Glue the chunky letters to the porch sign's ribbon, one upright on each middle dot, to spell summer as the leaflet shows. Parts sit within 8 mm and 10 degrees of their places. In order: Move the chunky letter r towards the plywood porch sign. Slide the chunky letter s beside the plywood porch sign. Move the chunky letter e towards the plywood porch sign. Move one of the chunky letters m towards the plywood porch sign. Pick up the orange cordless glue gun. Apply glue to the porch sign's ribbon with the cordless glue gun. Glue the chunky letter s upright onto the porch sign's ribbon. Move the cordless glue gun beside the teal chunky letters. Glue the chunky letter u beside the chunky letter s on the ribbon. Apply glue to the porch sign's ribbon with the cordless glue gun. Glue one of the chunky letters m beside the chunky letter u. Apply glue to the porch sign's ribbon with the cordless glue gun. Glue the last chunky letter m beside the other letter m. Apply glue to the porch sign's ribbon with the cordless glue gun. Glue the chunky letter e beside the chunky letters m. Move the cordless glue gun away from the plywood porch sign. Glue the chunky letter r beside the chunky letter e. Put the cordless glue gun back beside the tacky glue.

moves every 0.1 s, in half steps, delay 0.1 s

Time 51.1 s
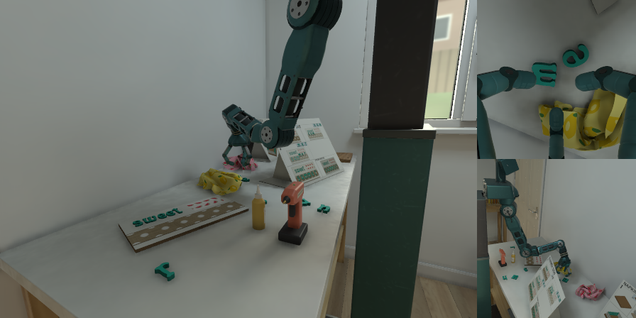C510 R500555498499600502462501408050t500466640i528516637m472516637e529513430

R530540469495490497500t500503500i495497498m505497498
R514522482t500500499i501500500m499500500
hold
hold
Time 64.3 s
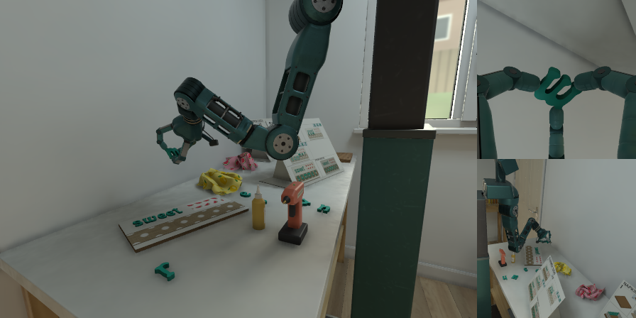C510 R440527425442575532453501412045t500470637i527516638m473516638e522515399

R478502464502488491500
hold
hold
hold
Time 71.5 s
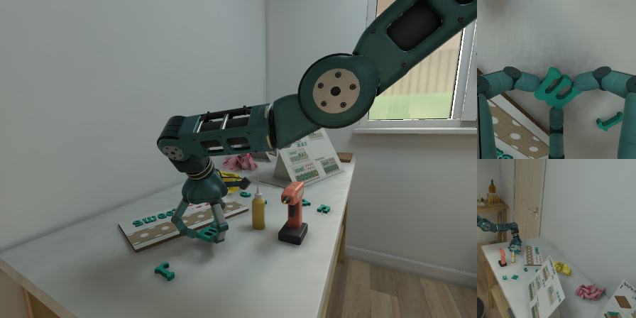C510 R479567366500600500459500409045t500470637i527516638m473516638e531491328

R500516500i494498498m506498498
R500512500i494498498m506498498
R500508500i494498498m506498498
Ri494498498m506498498
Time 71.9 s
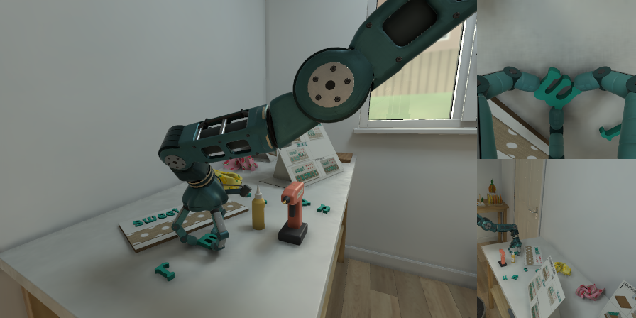C510 R479570366500600500458500409045t500470637i527516638m473516638e530490329

Ri494498498m506499498
R500502500i494498498m506499498
Ri494498498m506499498
Ri494498498m506499498
R500500500i497499499m503499499
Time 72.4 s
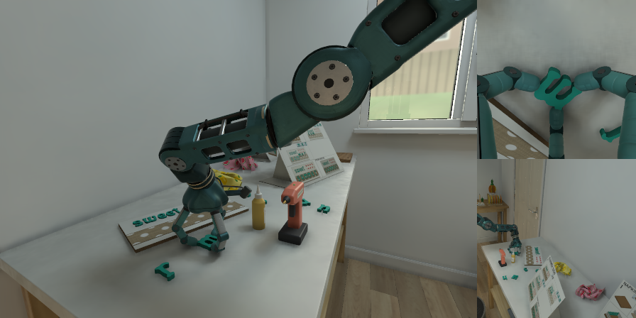C510 R479570366500600500459500409045t500470637i527516638m473516638e530490329

R500498500t500501500i499500500m501500500
R500494500t500499500i501500501m499500501
R500488500t500498500i501501503m499501503
R500482500t500497500i502501504m498501504
R500478500t500497501i502501505m498501505
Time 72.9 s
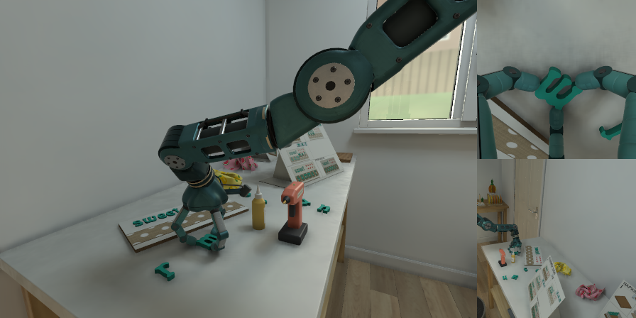C510 R479569366500600500459500409048t500469637i529517640m471517640e531491328

R500474502t500494506i507504510m494504510
R500470500t500489514i509505510m491505510
R502470500500504502500i506504507
R504470501506514507500m497502503
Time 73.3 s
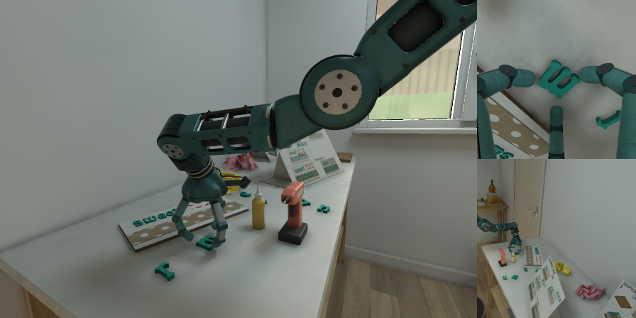C510 R479563366500600500458500409068t500460648i537522651m463521651e533493327

R507472503509526512500t500499502
R509476502513538520500
R509482504514548526500t500499501
R511486504515554529500
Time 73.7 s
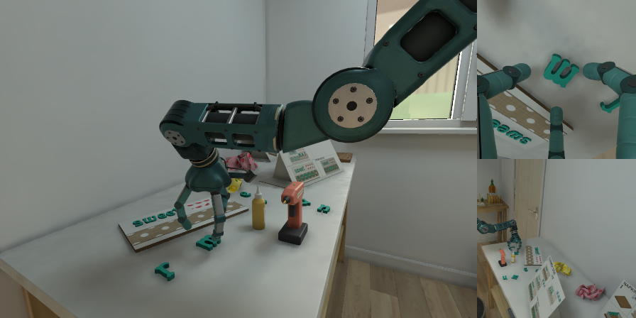C510 R480557367489599509440501420072t500457652i538522652m461522653e538499325

R512488506511554532500
R513490505510552535500
R515492505508552535500
R515494505504552538500
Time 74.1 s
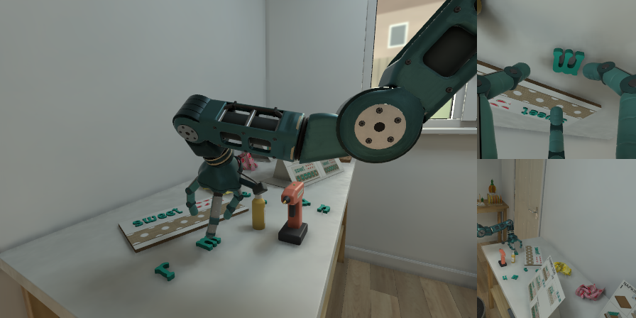C510 R481555368474594523417491445072t500456653i538522652m461522653e544504323

R516494507503550538500
R518494506500548537500
R517496504497544533500
R515498503496536528500
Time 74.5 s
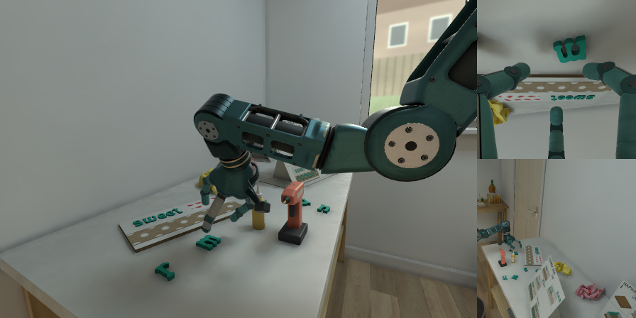C510 R484553370461584537408467477072t500456653i538522652m461522653e552509321

R511498502496524519500
hold
R500500502498502502500
R500500500
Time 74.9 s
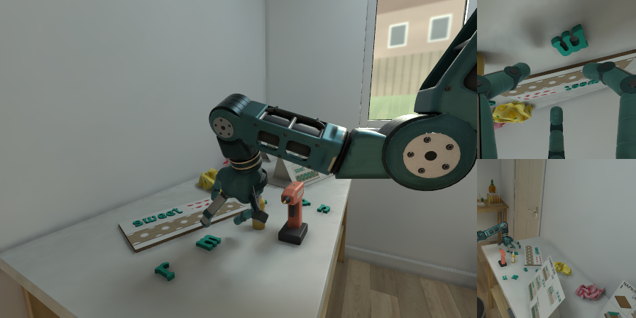C510 R487553370456579543411454495072t500456653i538522652m461522653e556511320

hold
R500500500500500500500
R500496500
R500486500e500486500
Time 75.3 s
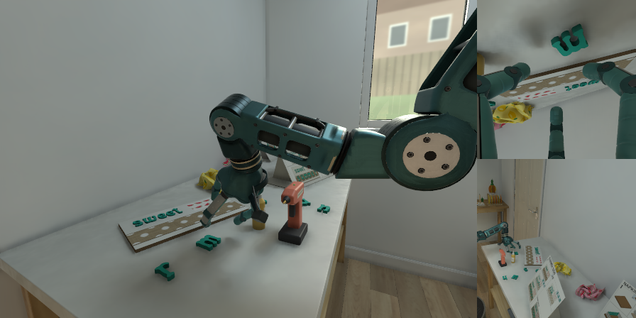C510 R487553370456579543412453495072t500456653i538522652m461522653e556511320

R500470500e500470500
R500456500e498458500
R500448500e498456500
R500448500e498456500
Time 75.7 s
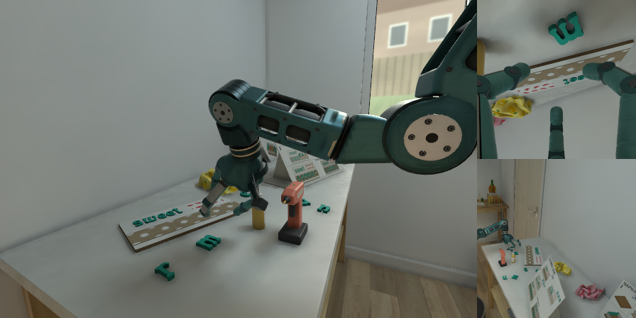C510 R487546370456579543412453495072t500456653i538522652m461522653e556506320

R500456500e498458500
R500460500e500458500
R500458500e500456500
R500456500e500456500
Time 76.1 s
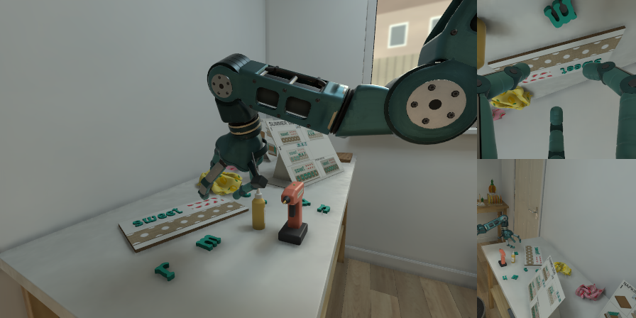C510 R486535371456579543412453495072t500456653i538522652m461522653e556495320

R500460500e500456500
R500470500e502458500
R500484500e502472500
hold
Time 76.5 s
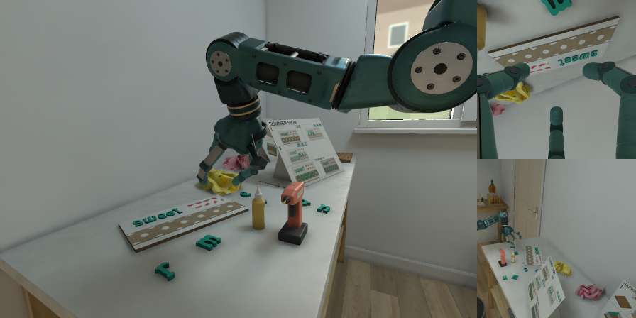C510 R486528371456579543412453495072t500456653i538522652m461522653e556486320

hold
hold
hold
R506500501497510507500
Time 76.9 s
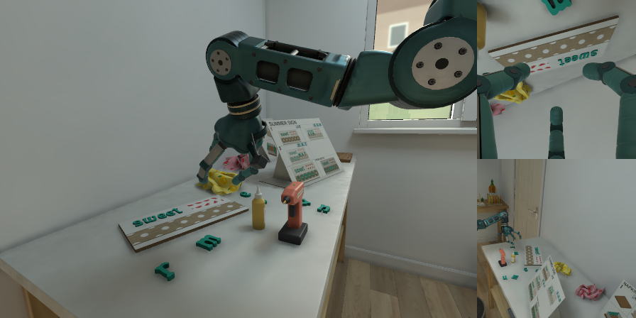C510 R486528371456579543412453495072t500456653i538522652m461522653e556487320

R513500501493520516500
R519502504487532523500
R524500505482542531500
R532498505477550536500
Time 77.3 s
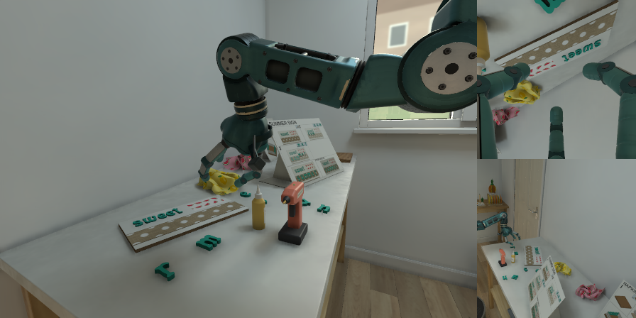C510 R490529371454575547421441518072t500456653i538522652m461522653e561489320

R534496505476554538500
R533496503474556539500
R533494503472556539500
R535492502470556538500
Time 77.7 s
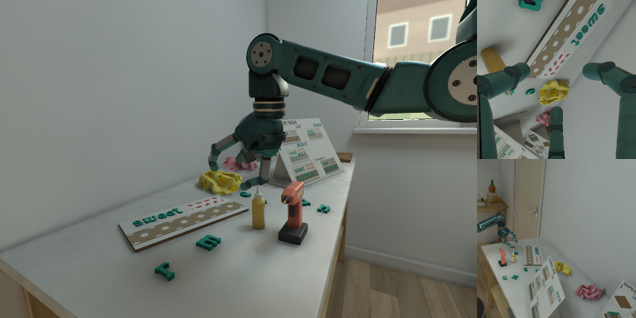C510 R497527372453571552456430556072t500456653i538522652m461522653e570492319

R535492500470558538500
R533490501470558538500
R533488501470558538500
R535488500471560535500
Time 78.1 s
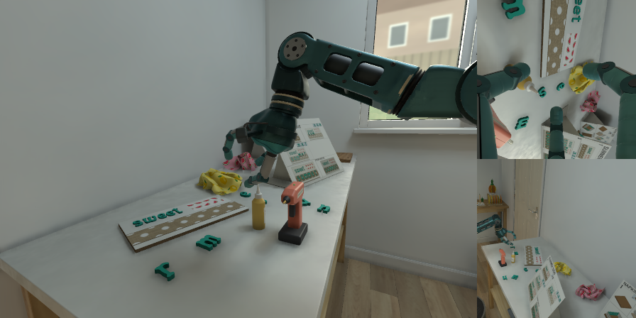C510 R504525372456571555504440580072t500456653i538522652m461522653e579494315

R534488498471560533500
R534488498471560535500
R533490499473560533500
R533490499472562531500
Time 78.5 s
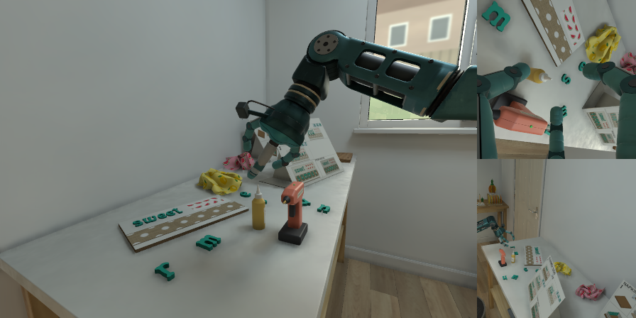C510 R511523372463573557546461580072t500456653i538522652m461522653e585495311

R533490499472562529500
R531494501469562527500
R529496502468560524500
R527498502467560518500
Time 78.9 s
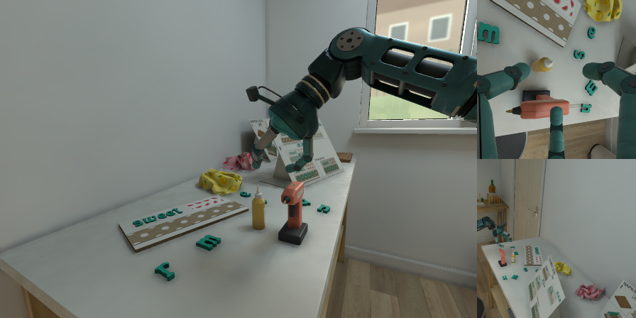C510 R518521372475580554586493551072t500456653i538522652m461522653e592495305

R525502503468560513500
R526508504470560511500
R523512503471560507500
R523516503472562502500
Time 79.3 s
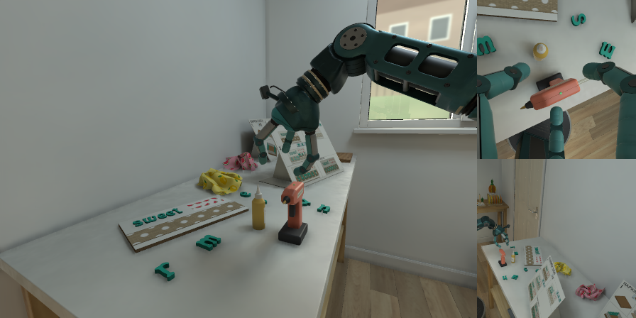C510 R524523372489590543599508509072t500456653i538522652m461522653e592495305

R523520503473562500500
R521522503477560497500
R519522504482554494500
R515518503488546494500
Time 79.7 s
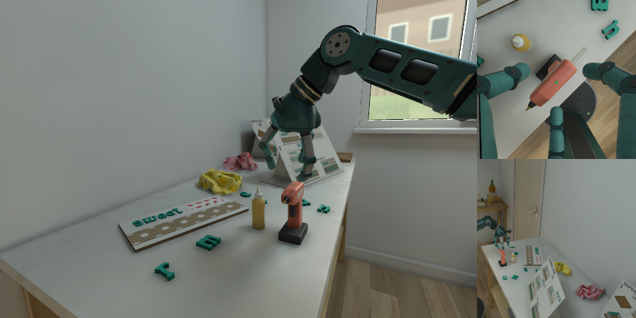C510 R529528373506596528594504466072t500456653i538522652m461522653e588495308

R513514501491534496500
R506508501495518497500
hold
hold
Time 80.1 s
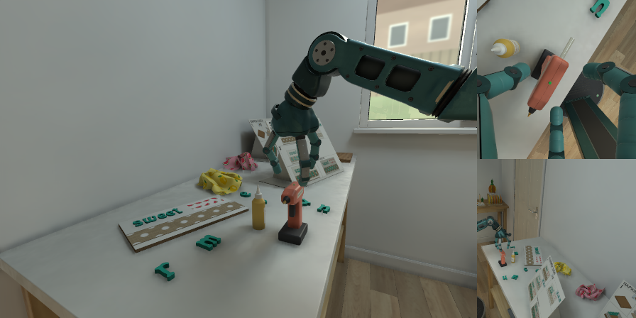C510 R531530373512597523587500451072t500456653i538522652m461522653e586495310

hold
hold
R502500498
hold
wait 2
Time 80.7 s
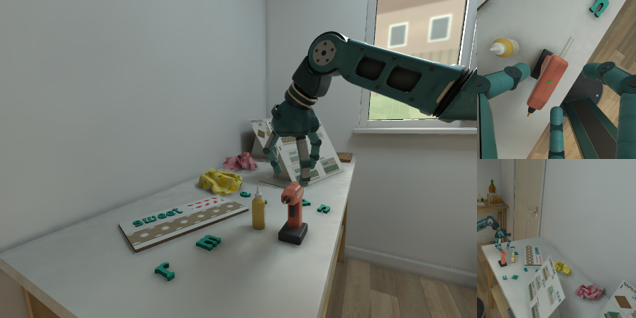C510 R531530372512597523588500452072t500456653i538522652m461522653e587495310

R496514493t500502500i498499500m503499500
R495530489500502500500t500506499i492495499m508495499
R498544490t500502499i498499499m503499499
R500550498t500505499i493496498m507496498
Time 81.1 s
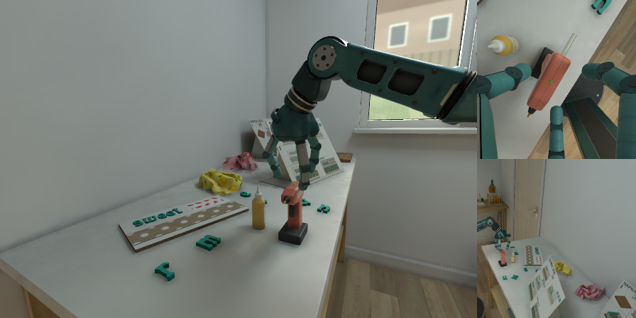C510 R530534371513597523587500451063t500459652i534520652m466520652e588495308

R500548500t500509497i489494496m511494496
R500540500t500511497i486492496m513492496
R500528500t500495498i507504499m493504499
R500518500t500490500i513507501m487507501
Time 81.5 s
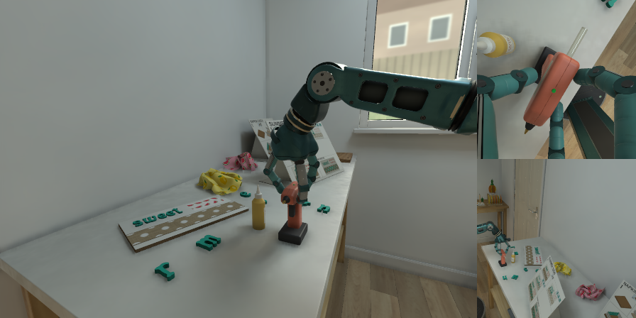C510 R530542371513597523587500451044t500467650i525514649m475514649e589495308

Ri515509501m486508501
R500502500i507504500m494503500
Ri501501500m499501500
hold
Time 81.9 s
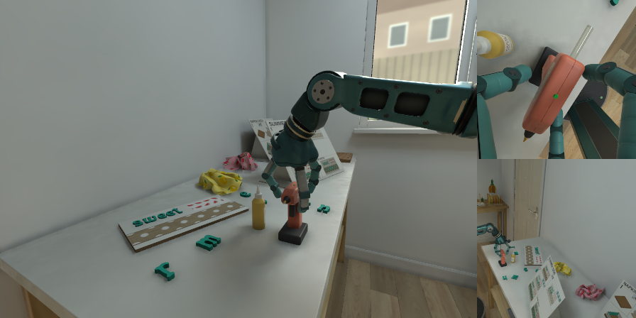C510 R530545371512597523587500451069t500458650i538522649m463521650e589495307

Rt500503497i496498496m503498496
Rt500505493i494497493m505497493
Rt500505494i495497493
Rt500505493i496498493m504498493
Ri496498493m504498493
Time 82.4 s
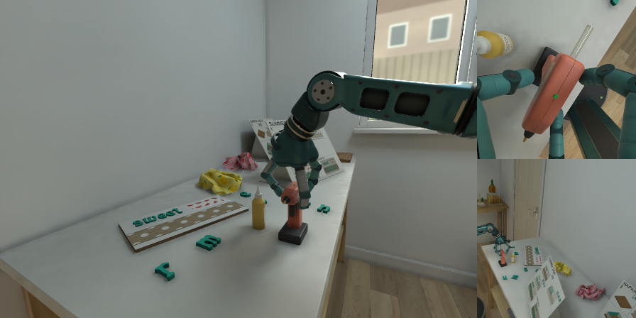C510 R530545371512597523587500451056t500464642i531518641m469518642e589495307

Ri496498495m504498494
Rt500501498i496497497m504498497
Rt500502497i496498499m504498499
Rt500503498i496498500m504498500
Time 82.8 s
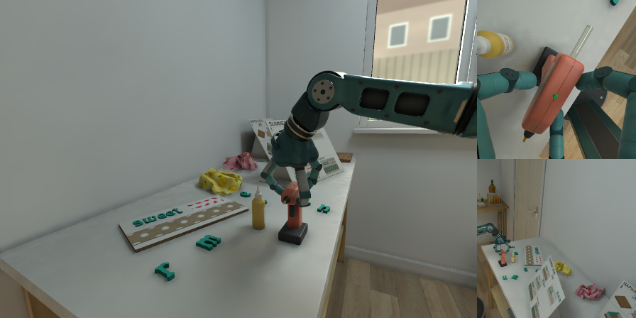C510 R531545371512597523587500451048t500466639i527516637m473516637e589495307

Rt500504498i496497500m504497500
Rt500504499i496497500m504497500
Ri495497500m505497500
Ri499500500m505497500
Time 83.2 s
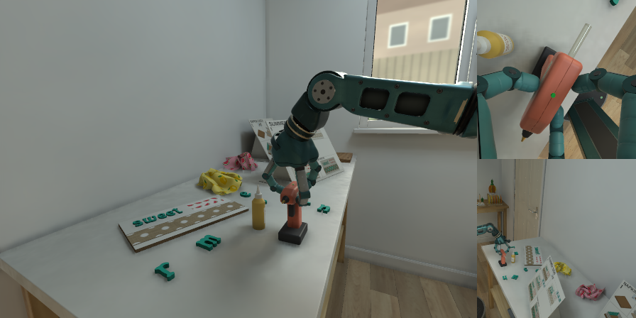C510 R531545371512597523587500451037t500470636i522513637m478513637e589495307

Rm505497500
Ri499499499m501499499
Rt500504498i494497497m504498496
Rt500507497i490494495m508495494
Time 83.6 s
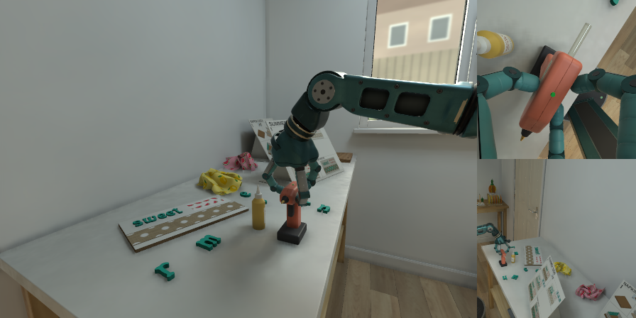C510 R531545371512597523587500451036t500470637i522513637m479512637e589495307

Rt500509496i489493494m511494493
Rm509495495
Ri493495495
Rm507496496
Rt500510495
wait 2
R500494500i494495496m506495496
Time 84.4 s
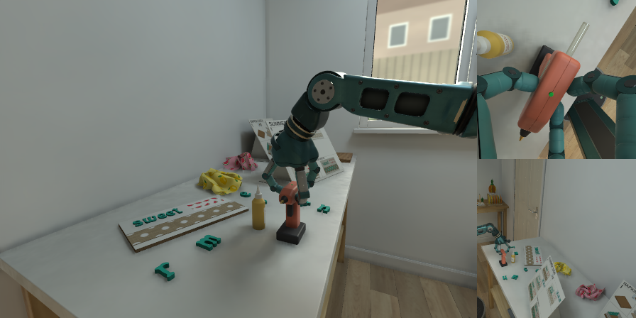C510 R530545371513597523587500451031t500470637i518510635m482510635e589495307

R500488500500498500500i494495496m506495496
R497474495500486500500i495495496m506495496
R493466489500472500500i495495496m506495496
R493474485500464500500i495495496m505495496
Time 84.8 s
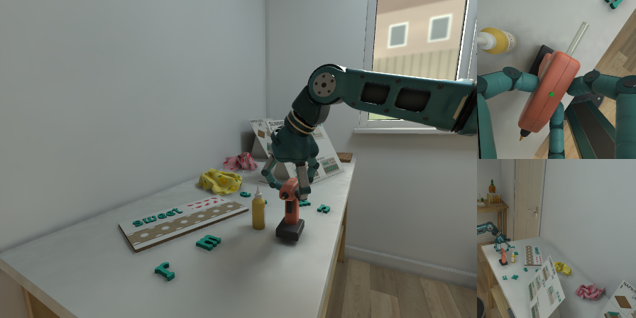C510 R530540370510597524592500460030t500470637i518510636m483510636e590495307

R493488485500460500500i495494496m505494496
R490498484500456500500i495494496m505494496
R490498484500452500500i495494496m505494496
R490498482500448500500i495494496m505494496
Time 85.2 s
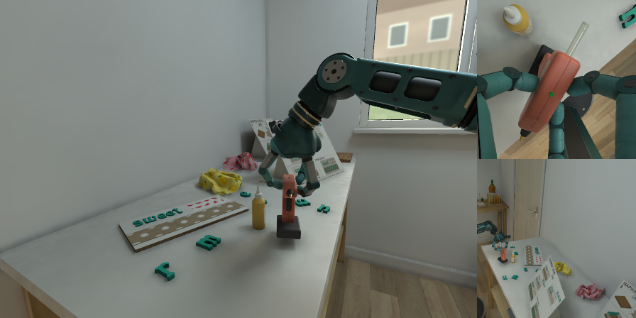C510 R528539367503597526600500490030t500470637i518510636m483510636e591495306

R487498480500446500500i496494496m505494496
R487500478500444500500i496494496m505494496
R485498481498442500500i496493496m504494496
R485498481498442500500i496493496m504493496
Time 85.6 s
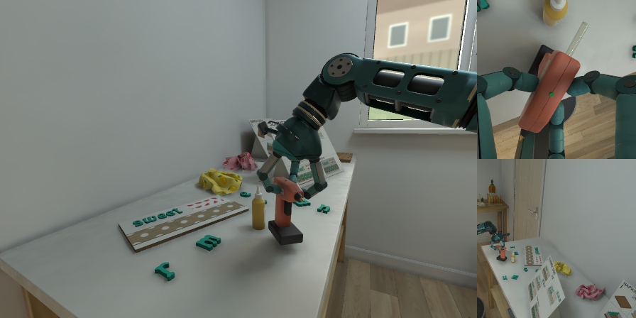C510 R525539362492597525595500531030t500470637i518510636m483510636e591495306

R485498481500444500500i496493496m504493496
R487500480500446500500t500511495i496493496m504493496
R486498483498450500500t500511494i496493496m504493496
R488498484498454500500i496493496m504493496
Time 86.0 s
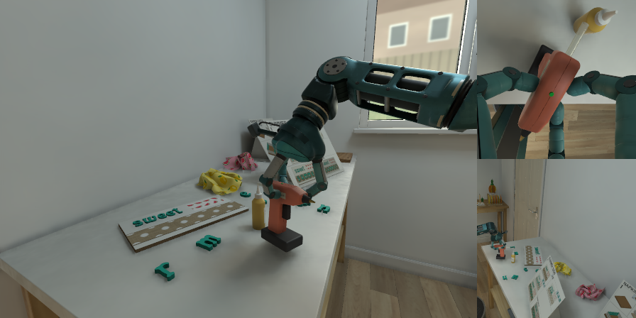C510 R522539359484596521579500562030t500470637i518510636m483510636e589495309

R489500486500458500500i497493496m504493496
R489508486500462500500i497493496m503493496
R491516488498468500500i497493496m503493496
R496522493498480500500i497493496m503493496
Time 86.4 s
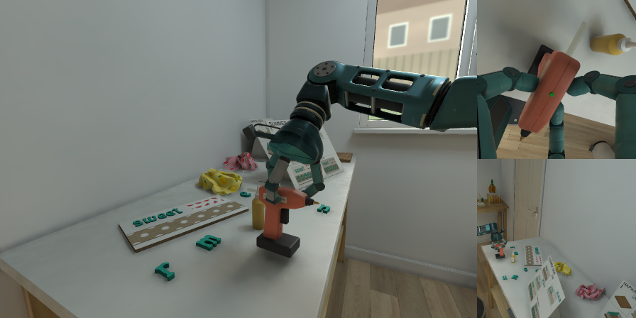C510 R519540355479597515557500582030t500470636i518510636m483510636e585495312

R499524496i497493496m503493496
R500516498i497493496m503493497
Ri497493496m503493497
Ri497493496m503493497
